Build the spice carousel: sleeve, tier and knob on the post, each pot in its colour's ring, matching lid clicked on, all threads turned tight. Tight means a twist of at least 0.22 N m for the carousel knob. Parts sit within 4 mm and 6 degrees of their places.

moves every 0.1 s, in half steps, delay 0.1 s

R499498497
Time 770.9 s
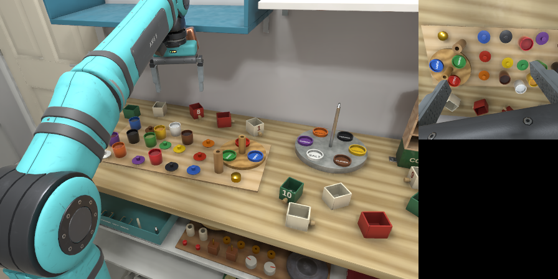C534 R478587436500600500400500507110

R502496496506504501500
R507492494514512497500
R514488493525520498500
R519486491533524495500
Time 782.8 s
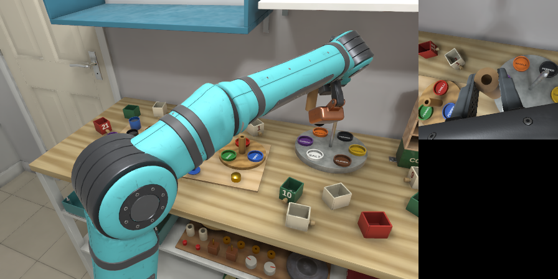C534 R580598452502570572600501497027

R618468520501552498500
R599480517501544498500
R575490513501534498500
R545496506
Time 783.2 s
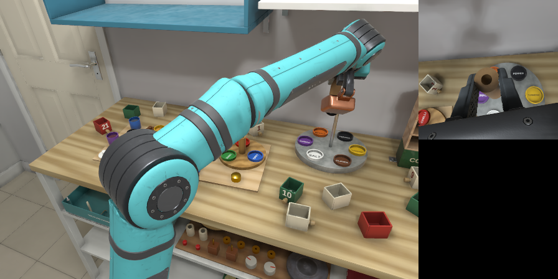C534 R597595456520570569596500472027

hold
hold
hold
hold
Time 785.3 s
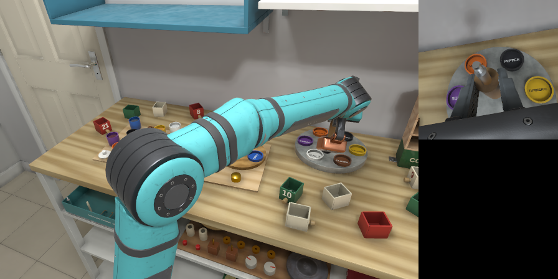C534 R600633456523569568595500468027

R497538497
R499522497
hold
hold
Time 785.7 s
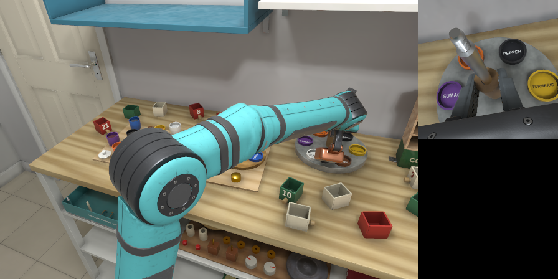C534 R600639456523570568595500468027

hold
R496498498500500500528
hold
hold
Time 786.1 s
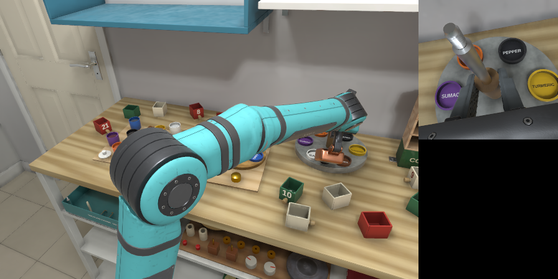C534 R600640456523570568595500468048

hold
R497494497
R494486489
R488474477
R469454460497498501500
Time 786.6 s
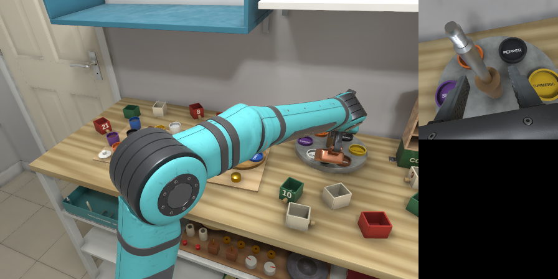C534 R600639455523570568595500468055

R445442450495496502500
R417446460488492503500
R393462480483490504500
R376482505480486506500
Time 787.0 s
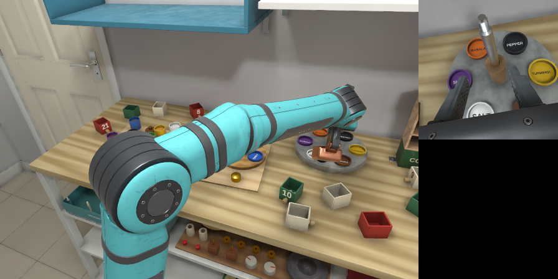C534 R591632449520572566595500470055

R364494522478484506500
R358502530475484507500
R355504533473484506500
R355506533473484506500
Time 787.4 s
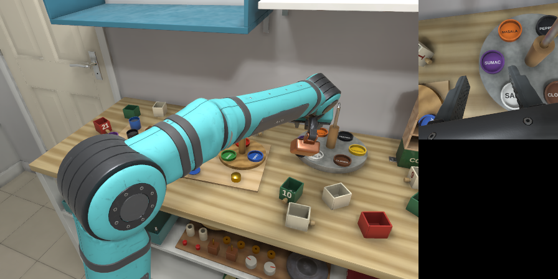C534 R570631452513580558597500478055

R355506533473482506500
R357506534474482504500
R357504534474482504500
R355506533474482504500
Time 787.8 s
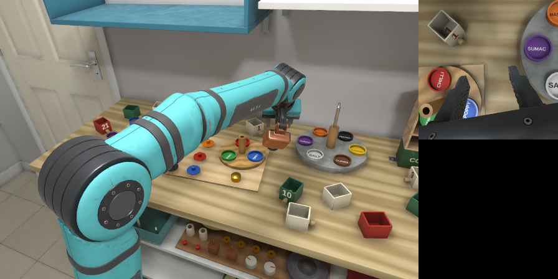C534 R548632458506588546599500486055

R355506533474482504500
R357506534475482502500
R357504534473484501500
R357504534473484501500
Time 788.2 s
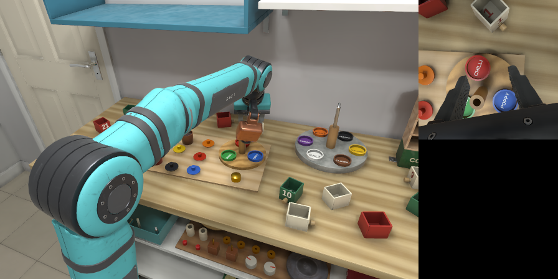C534 R525634464501594534600500496055

R357504534473484501500
R358504532474482500500
R358504532474482500500
R358506532474482500500
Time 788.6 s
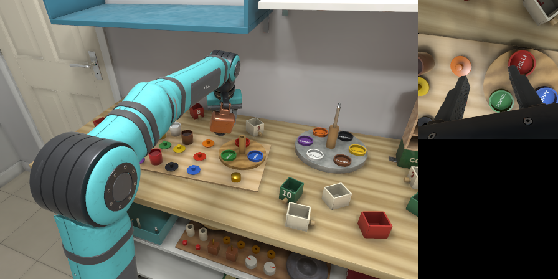C534 R503635469499598520600500504055

R359506533475484498500
R369514531477484499500
R384524526479486498500
R415532520485490500500
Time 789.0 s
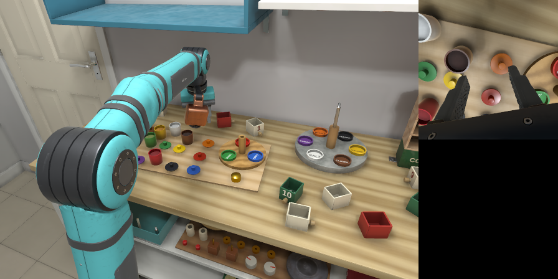C534 R482637474500600506599500513055

R445536511489494500500
R472528503
hold
R496504498
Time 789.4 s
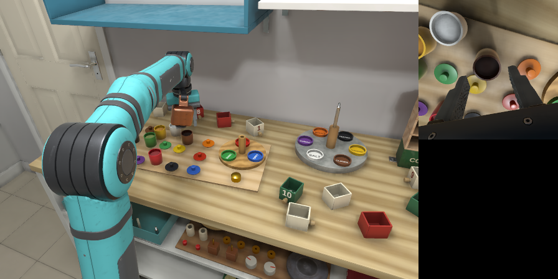C534 R473642476500600500599500517055

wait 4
R501496498
hold
hold
R501510498
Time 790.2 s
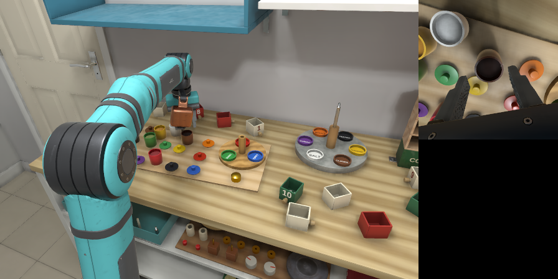C534 R473642476500600500599500517055

R501522498
R503540499
R501550498
R501550498
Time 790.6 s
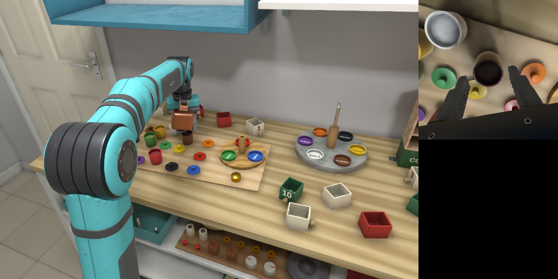C534 R473647477500600500599500517055

R499540497
hold
R499510497
hold
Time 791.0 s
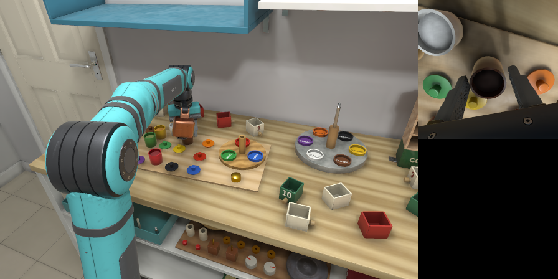C534 R473653476500600500599500517055

R501500498500500500460
R501498498500500500460
R501498498500500500460
R501498498500500500490
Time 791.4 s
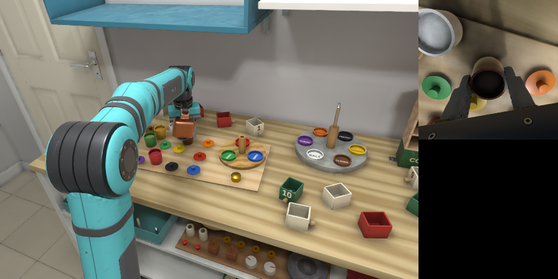C534 R473653476500600500599500517044

R499498497500500500490
R499498497500500500490
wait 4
R501482498
R505464498
R526438496500502500500
R550424489500504500500
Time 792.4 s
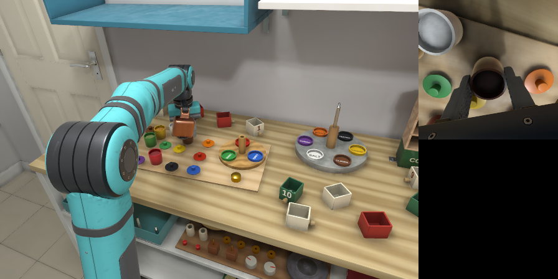C534 R474650476500600500599500517044

R583432484500508500500
R612450479500512500500
R633470475501514498500
R642482470501516498500
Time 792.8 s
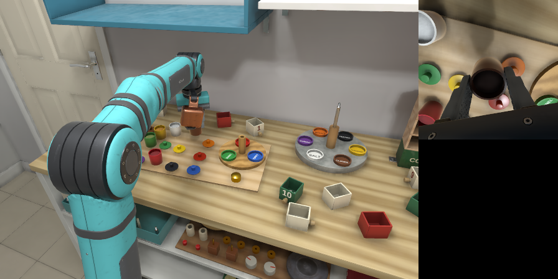C534 R487641474499600500599501512044

R644488469501516498500
R645490467501516498500
R646494465500516500500
R646496461500516500500
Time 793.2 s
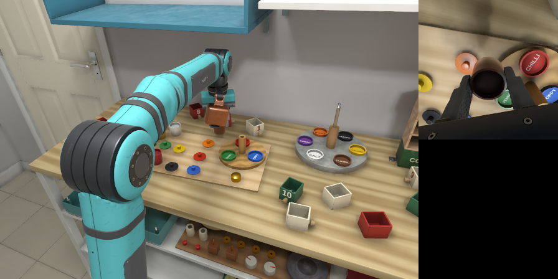C534 R510639470499600500600501504044

R643496457501516498500
R641496452499516497500
R640496449499516497500
R639498445499516497500
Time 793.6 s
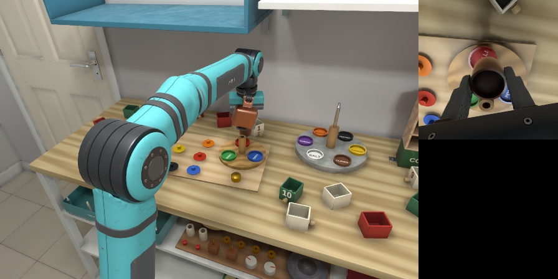C534 R532639463499600500600501495044

R638498444500516500500
R637498441500516500500
R635498439500516500500
R636498437499516497500
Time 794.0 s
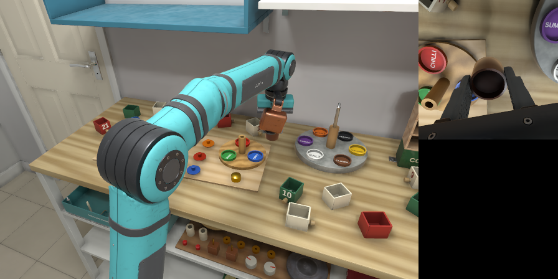C534 R554639455499600500599501487044

R634498436499516497500
R634498436499516497500
R633496435501516498500
R633498435501516498500
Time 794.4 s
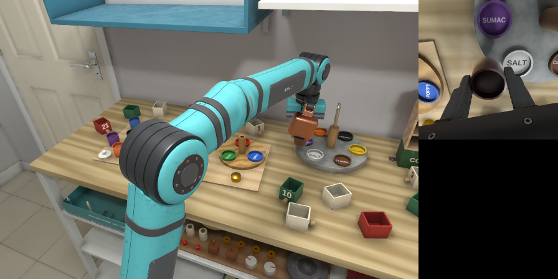C534 R576639445499600500598501478044

R628502436500516500500
R618508440498514499500
R590520454498512499500
R560524467
